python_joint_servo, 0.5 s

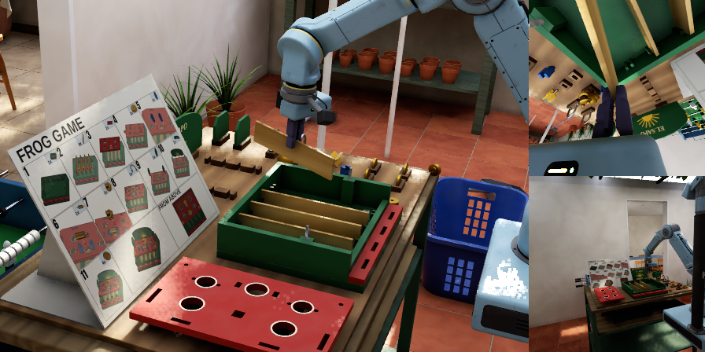R joints -21 30 -16 96 -7 62 10, 579 87 155, 5 0 -100, 42 91 2, 5. Torso joints 532. Camera 147 1438 730, 31 -85 -42, -93 -36 5
arm.servo_j([-0.365, 0.517, -0.281, 1.677, -0.122, 1.078, 0.171])
arm.gripper.move(0.005)
torso.move(0.532)

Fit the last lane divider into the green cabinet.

arm.servo_j([-0.365, 0.410, -0.166, 1.952, -0.147, 0.914, -0.085])
arm.gripper.move(0.003)
